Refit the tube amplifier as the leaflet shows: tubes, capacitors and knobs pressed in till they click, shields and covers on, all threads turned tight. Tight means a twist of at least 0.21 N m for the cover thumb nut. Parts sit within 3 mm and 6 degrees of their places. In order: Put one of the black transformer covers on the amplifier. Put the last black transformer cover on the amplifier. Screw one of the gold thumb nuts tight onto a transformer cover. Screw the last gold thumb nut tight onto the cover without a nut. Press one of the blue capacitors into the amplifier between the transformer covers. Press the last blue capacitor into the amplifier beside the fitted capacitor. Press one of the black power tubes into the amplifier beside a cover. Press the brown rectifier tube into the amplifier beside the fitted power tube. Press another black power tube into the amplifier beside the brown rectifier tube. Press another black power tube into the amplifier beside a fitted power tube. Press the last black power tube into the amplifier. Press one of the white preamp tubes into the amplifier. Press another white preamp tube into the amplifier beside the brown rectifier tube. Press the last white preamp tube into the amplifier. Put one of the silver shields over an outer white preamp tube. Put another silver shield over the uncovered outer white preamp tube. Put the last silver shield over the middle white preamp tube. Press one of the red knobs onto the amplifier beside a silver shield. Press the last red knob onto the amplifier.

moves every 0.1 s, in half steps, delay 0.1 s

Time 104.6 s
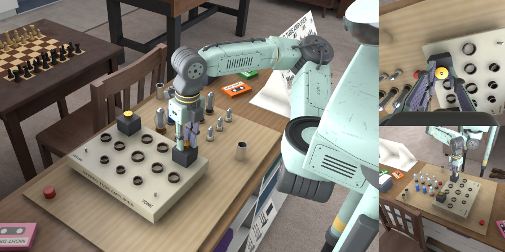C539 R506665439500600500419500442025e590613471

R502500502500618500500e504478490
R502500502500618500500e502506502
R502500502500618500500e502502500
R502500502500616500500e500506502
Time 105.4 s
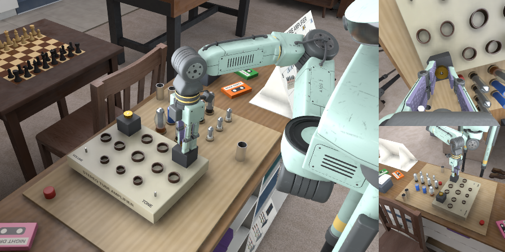C539 R505665439499600500440500580025e591608469

R504500500500618498500e500504502
R504500500500616500500
R504500500500614500500e502500500
R504500500500618500500e502500500
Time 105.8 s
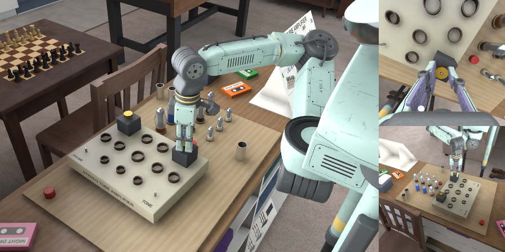C539 R506665439499600500517500599025e591608469

R504500500498618498500e496506502
R504500498498618498500e500494498
R502500498498618500500e500498498
R502500498500616500500e500504502
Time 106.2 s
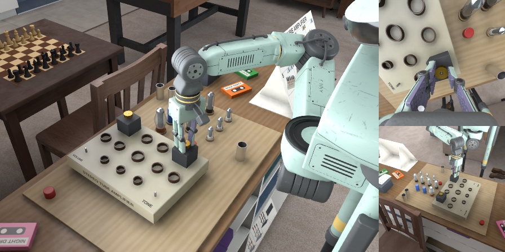C539 R506666439500600500584500555025e591608469

R502500498500614500500e500502500
R502500498498616500500e498508502
R502500498498616500500
R500500500498616500500
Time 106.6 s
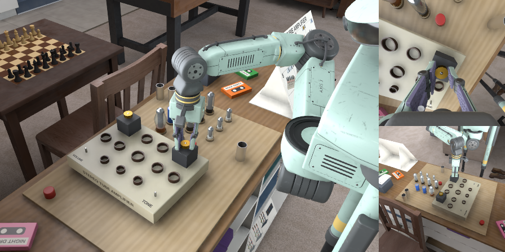C539 R506666439500600500597500476025e591608469

R500500500500608500500
R500500500500570500500
R500500500500528500500
hold
